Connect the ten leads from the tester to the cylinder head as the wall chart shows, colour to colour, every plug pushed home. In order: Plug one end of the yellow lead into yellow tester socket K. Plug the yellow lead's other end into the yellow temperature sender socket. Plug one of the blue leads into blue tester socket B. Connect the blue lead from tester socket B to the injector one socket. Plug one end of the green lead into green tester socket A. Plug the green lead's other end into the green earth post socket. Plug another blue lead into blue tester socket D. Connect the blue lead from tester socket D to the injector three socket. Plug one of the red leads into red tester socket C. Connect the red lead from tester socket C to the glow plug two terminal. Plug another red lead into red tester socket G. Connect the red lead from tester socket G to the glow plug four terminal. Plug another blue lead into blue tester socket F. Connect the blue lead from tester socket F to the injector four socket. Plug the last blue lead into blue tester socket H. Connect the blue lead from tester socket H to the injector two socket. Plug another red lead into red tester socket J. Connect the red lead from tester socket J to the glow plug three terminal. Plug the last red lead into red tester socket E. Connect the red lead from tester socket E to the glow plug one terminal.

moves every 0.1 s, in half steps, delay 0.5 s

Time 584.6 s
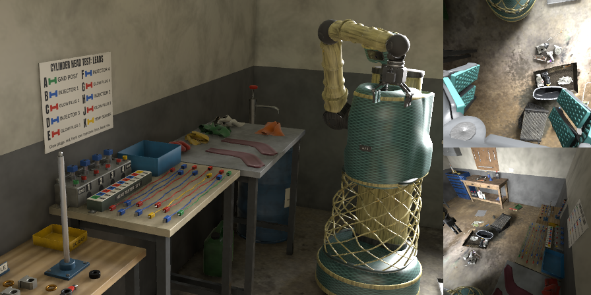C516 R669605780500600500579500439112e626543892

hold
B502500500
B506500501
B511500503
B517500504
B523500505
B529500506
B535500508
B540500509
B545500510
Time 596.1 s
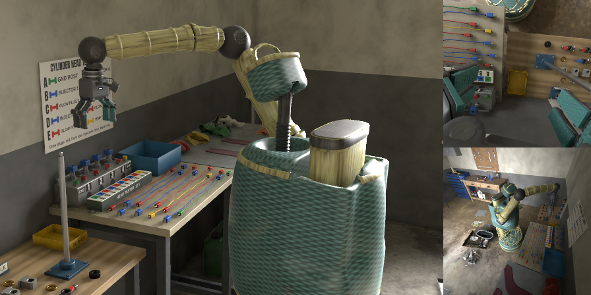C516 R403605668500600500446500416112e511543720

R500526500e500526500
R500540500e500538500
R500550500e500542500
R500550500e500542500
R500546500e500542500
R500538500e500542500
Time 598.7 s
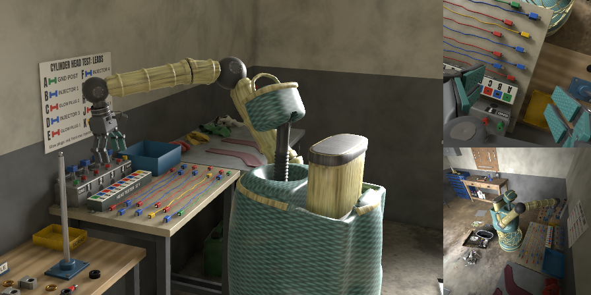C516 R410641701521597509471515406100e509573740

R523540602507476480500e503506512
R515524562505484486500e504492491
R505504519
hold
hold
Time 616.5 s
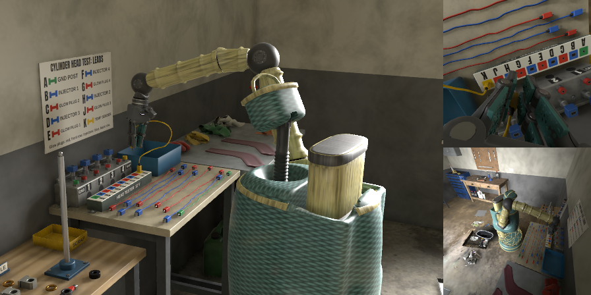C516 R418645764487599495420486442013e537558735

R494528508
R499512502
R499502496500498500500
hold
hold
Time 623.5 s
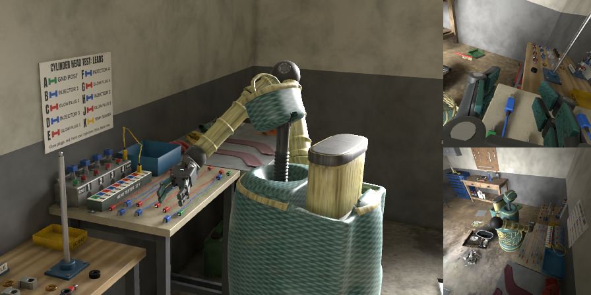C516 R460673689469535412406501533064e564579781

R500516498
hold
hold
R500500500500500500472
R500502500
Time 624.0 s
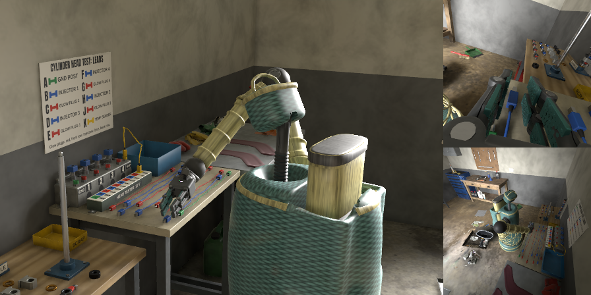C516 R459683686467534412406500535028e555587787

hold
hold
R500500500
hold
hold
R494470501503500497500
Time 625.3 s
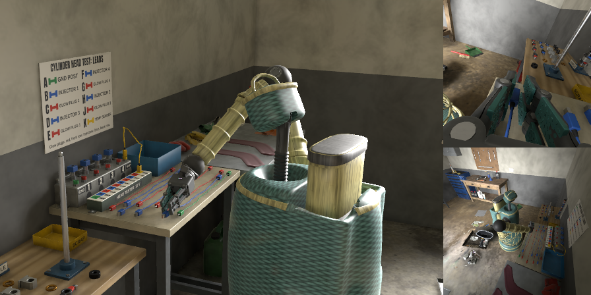C516 R457677686468538413406500535015e560577778

R402490530551500479500e411472404
R395500534551500481500e395488417
R397502531549502482500e391500426
R398504531551502481500e385510433
R398508529551500481500e381522445
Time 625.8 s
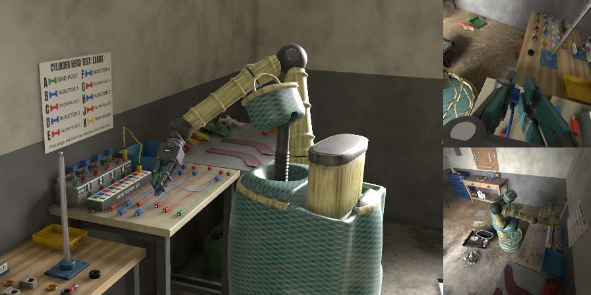C516 R448660690475569432406500535015e564559750

R398512531549500482500e378532439
R401522534549500482500e378536413
R408536537548500484500e381542399
R420544534538500487500
R440542531521498493500
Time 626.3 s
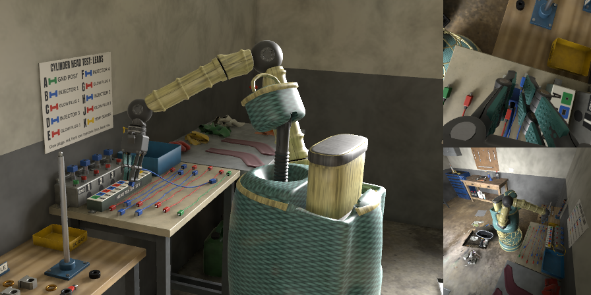C516 R421658698490595472407501536015e537556728

R461532526
R482516513
hold
hold
hold
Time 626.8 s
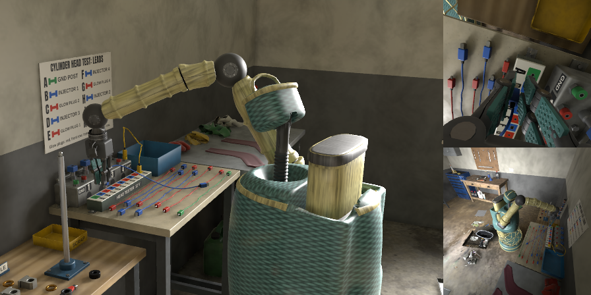C516 R394665708507599515407501537015e502569706

R500502502
hold
hold
R500500502
hold
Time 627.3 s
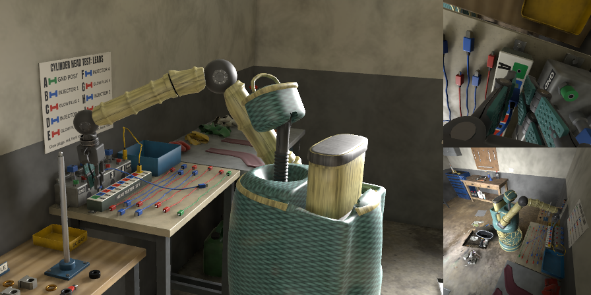C516 R391668711506598516407500536015e500570706

hold
R501500498
hold
Re498504525
Re497508556
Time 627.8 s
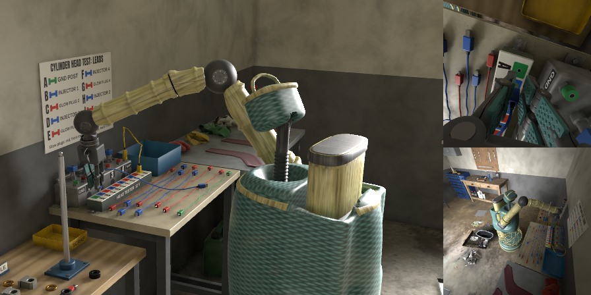C516 R391668711506598516407500536015e500570706

Re496514567
Re496518569
R500500498e496520567
Re493522565
Re491526566
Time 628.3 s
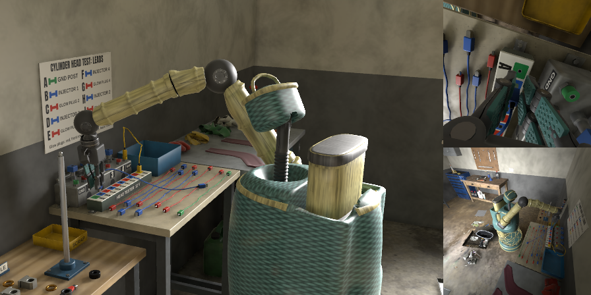C516 R391668711506598516407500536015e500570708

R503502503500502500500e495522548
R506508507e499510523
R505512505502502500500e500502508
R504514507
R500516502509500496500
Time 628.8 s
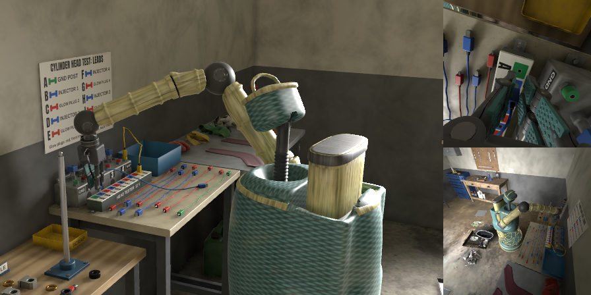C516 R391668711506598516407500536015e499575726

R498514492522500490500
R496518484528500489500
R497524488521500493500
R499526494508500498500
R500524498
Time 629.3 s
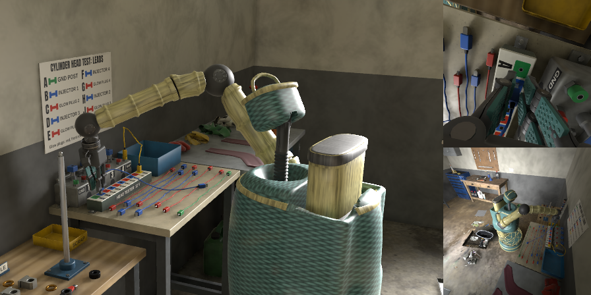C516 R392672713507598519407500537015e497578732

R500522498496500499500e496510517
R500512500490500502500
R500510500
R500504498496500501500
R499504496501500498500
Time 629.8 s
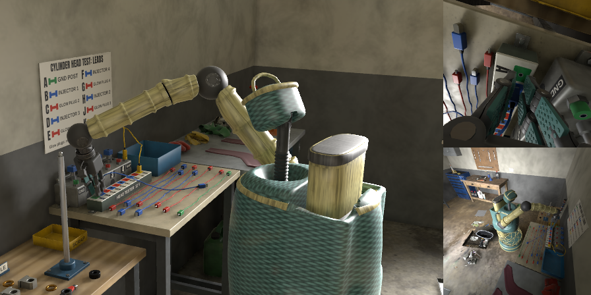C516 R391675711513593535407499537015e492578719

R499502496
hold
R500502498
R500502498498500500510
hold
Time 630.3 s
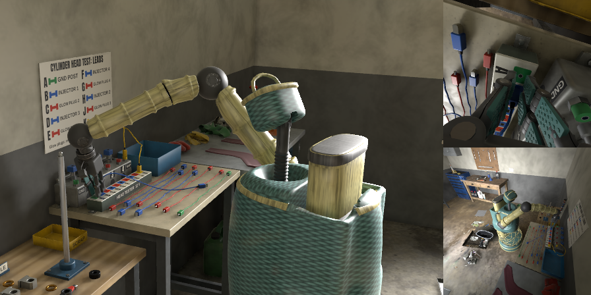C516 R391675711513593533407500537015e492579721

hold
hold
hold
R502482491
R500452475
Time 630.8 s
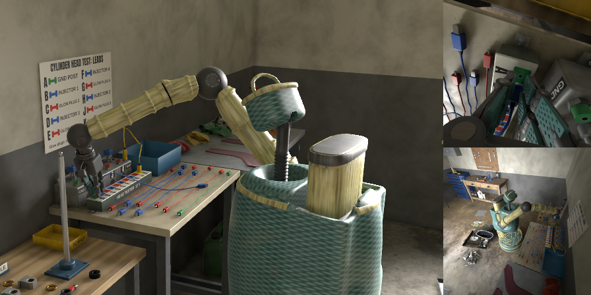C516 R391675711513594533407500537020e492579721

R519436460498492499500e528476489
R550442453495478495500e547466507
R571456460493466489500e555466522
R570464464492456485500e549474531
R566472465491452482500e540484538
R567474469490450478500e534490539
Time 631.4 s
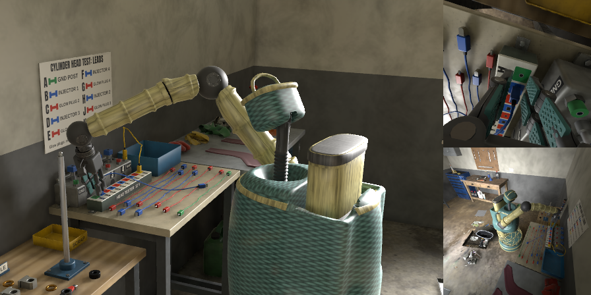C516 R391669707513594532407500537025e495576719

R572478484492450475500e534494545
R576484506493452473500e534496554
R571492530493454471500e530504563
R563500548492456469500e523514569
R558508560494456466500e517522568
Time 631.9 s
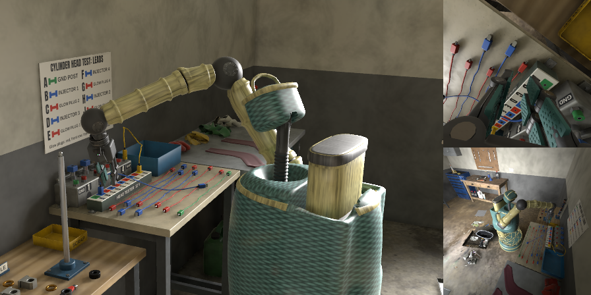C516 R407659697512594531401511505025e506569725

R555510565495458464500e512524567
R555508567495460462500e509526564
R556508571492462461500e511526561
R556510571492464459500e516510533
R555510567491466457539e521486493
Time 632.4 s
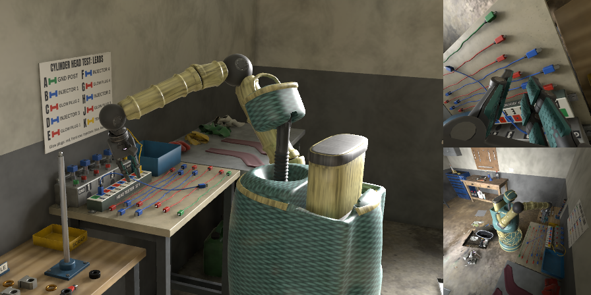C516 R426655701520593532414532461025e515569739

R555508565491468455500e522474472
R555506567489470453500e518476473
R556508569484474452500e513482478
R555508567482476453500e509484477
R554508563482476453500e505486478
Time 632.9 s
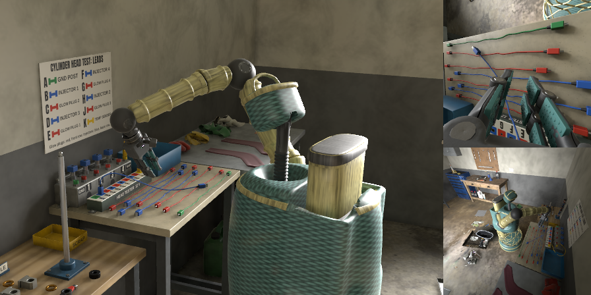C516 R443658721540583538454554429025e521573754

R554508563480478453500e501488477
R553510563478480454500e497492478
R550514562475482455500e493494479
R550520560473482455500e485498479
R544528555471482458500e476502479
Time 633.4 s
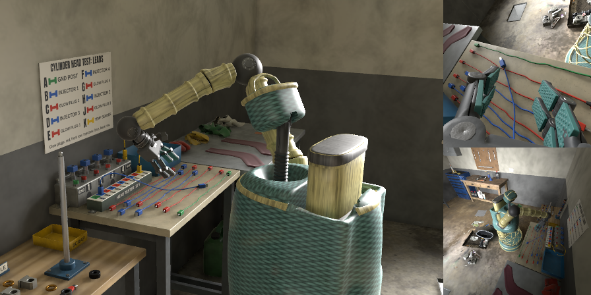C516 R456660737560569540493555416064e524569749

R544540555472484460500e467504473
R547550557471486464500e458504463
R535540541479490474500e465502467
R516518517491494488500e483502481
hold
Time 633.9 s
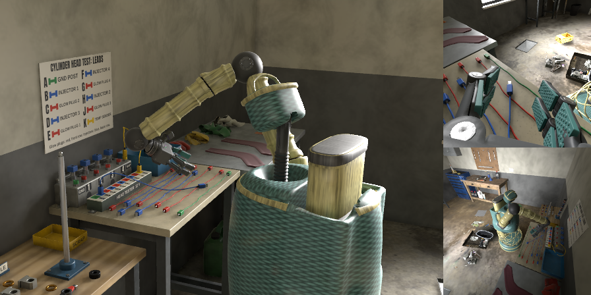C516 R470663754578549540528530409064e524567744

R500500502
hold
R498500500
R500504500500498500465
R509514504500494500500e490494476
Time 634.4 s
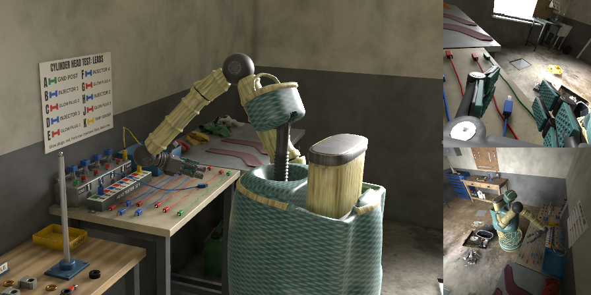C516 R479673765585535540542501409064e516568738

R516528506500492500500e482494459
R514536505500492500500e477504475
R507542504e479514497
R505538503500498500500e479514507
R502528500e483512508
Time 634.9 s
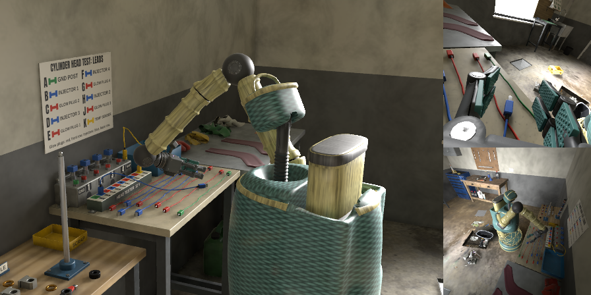C516 R480673765584535541543501410061e515568736

R500514498
hold
hold
R500500500500500500471
hold
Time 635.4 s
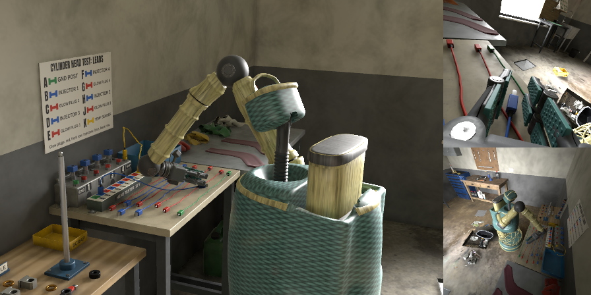C516 R482682767583534545547500412029e510570733

hold
hold
hold
hold
hold
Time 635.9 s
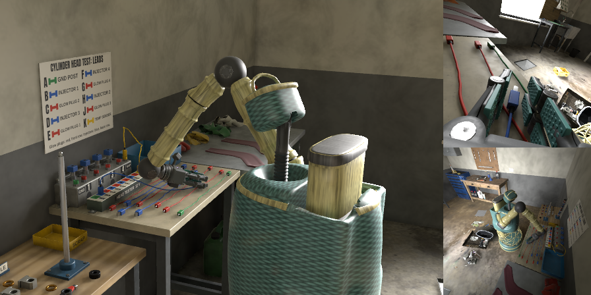C516 R482684767583534545548501412023e509570734

hold
hold
R500498498
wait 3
R500496498
R490472494500498502500
R477444491500496508500
R459418483497492523500e569456481
R445404478494486536500e593450484
R432402475494482543500e592454482
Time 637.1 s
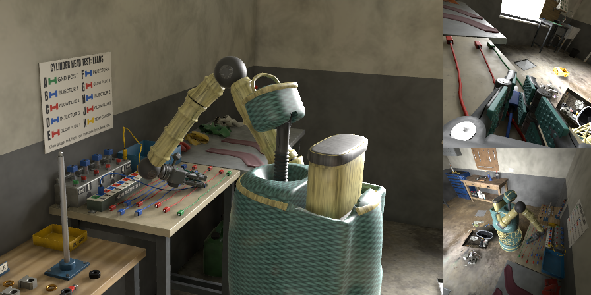C516 R482684767583534545548501412015e509570733

R423406471496480542500e579464485
R417410471493476541500
R419412470493474537500
R419410470490474535500
R419412470489474531500e542492512
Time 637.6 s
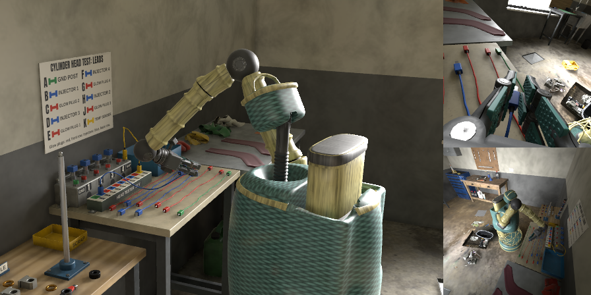C516 R474668763573548549553507415015e523562729

R417412471486472528500e532498521
R419412470484472527500e520500524
R416410469481472523500e509506529
R412416470478472520500e492512533
R401432473473472515500e466522539
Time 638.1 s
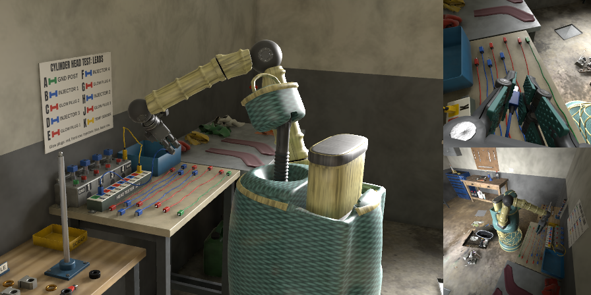C516 R452643755539572557564522427015e540555726

R389452476470472513500e443530543
R380476482468472512500e423542548
R377494487465474509500e410554551
R372504488461474508500e394566548
R372510488458476506500e389574542
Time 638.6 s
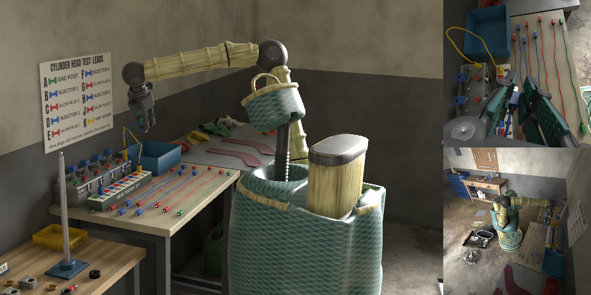C516 R430619746508587549576527441015e544556733

R377522485456478507500e386584538
R385542485456482507500e394590536
R414580486468488504500e427578536
R447608486482492502500
R470616485
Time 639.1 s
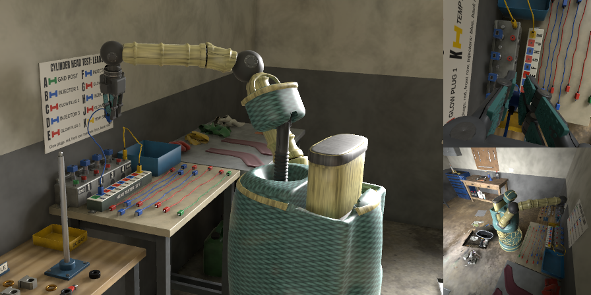C516 R398611741492598520587517454015e522568744

R476612485497500503500
R481594488
R486566493
R493534496
hold
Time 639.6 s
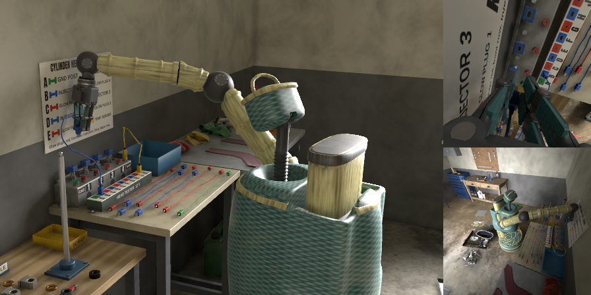C516 R372629736488598487593506463015e497589754

hold
R502500501
hold
R500500498
hold
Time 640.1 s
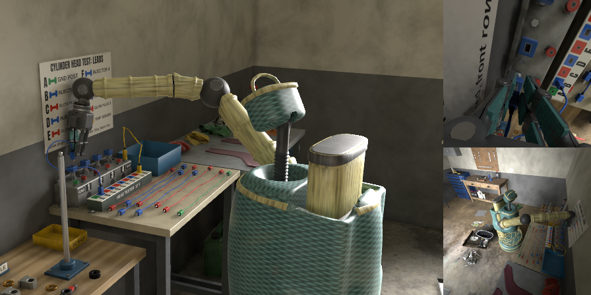C516 R368647734487598486593507463015e495593756

R500500500
hold
hold
hold
hold
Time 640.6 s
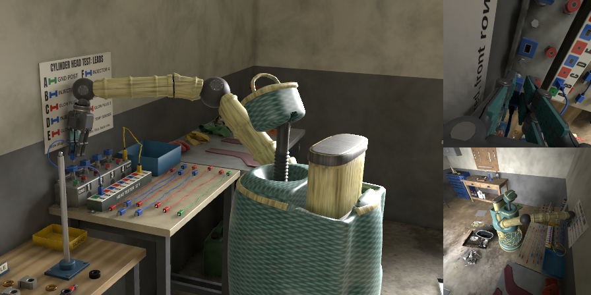C516 R368647734487598486593507463015e495593756

R499506496
R496514493501500498500
R496516491e490510500
R496514491498498500500
R500512502485498508500
R504514509474498511500
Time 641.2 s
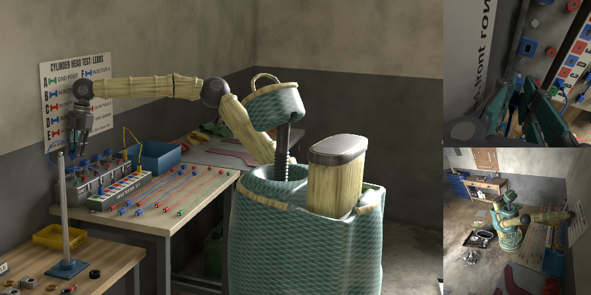C516 R368648734487598486593507463015e495593756

R503520512473498509500
R500526508480498503500
R497528505492500500500
R499522502
R498520500509500496500
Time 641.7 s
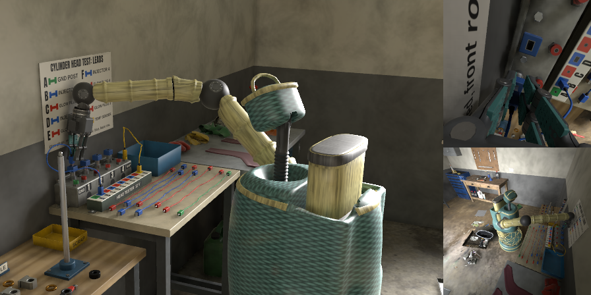C516 R368651733485597480593507464015e495595758

R498518500513500493500
R498512500
R499510502502500500500
R499508504
hold
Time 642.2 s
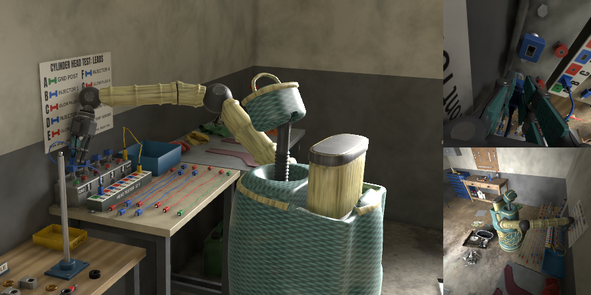C516 R368654734482593468593505464015e497601768

R498508500
R499508502
hold
R498506500
R498504500507502496500
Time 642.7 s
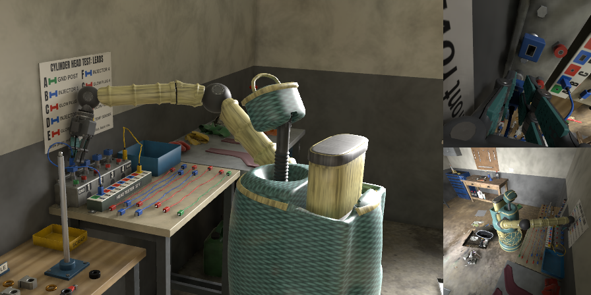C516 R368654734483594469593505464015e497600767

R498500499513502495500
R498502499515500494500
R498504500513500495500
R499508504504500499500
R501512504495500503500
R499514506487500505500
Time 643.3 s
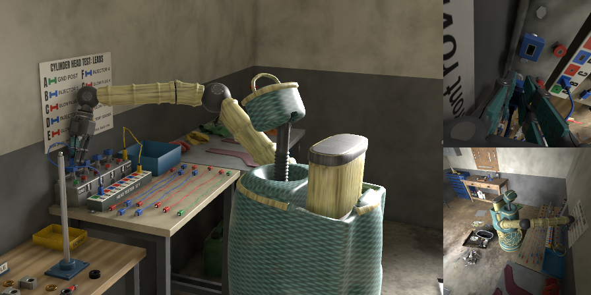C516 R368654734484595471593504463015e496600765

R499516506481500507500
R499516504483500506500
R499514502489500505500
R498512500500500500500
R498512499509500496500
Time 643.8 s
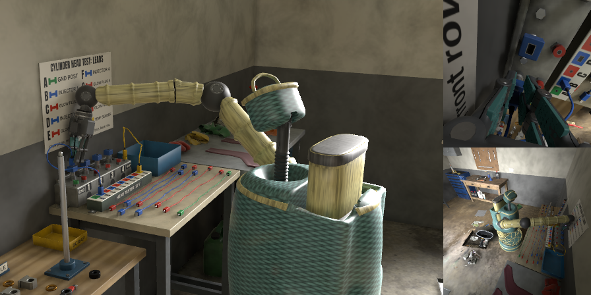C516 R368654734484594471593505464015e496599765

R498516500511500495500
R498522500509500496500
R498520500513500495500
R498514500519500493500
R498508500511500495500
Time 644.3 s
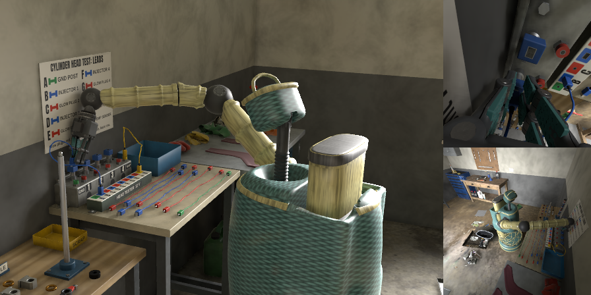C516 R368654734481591463593505463015e498602770

R501506504500500500500
R501504504
R499504502e497508503
Re496504501
R500504502
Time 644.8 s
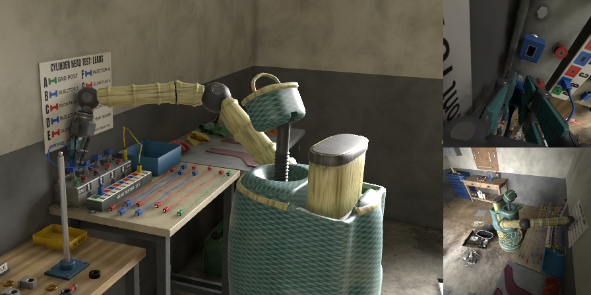C516 R368655734484595472593505464015e496600766

hold
R499504502500500500510
hold
hold
hold
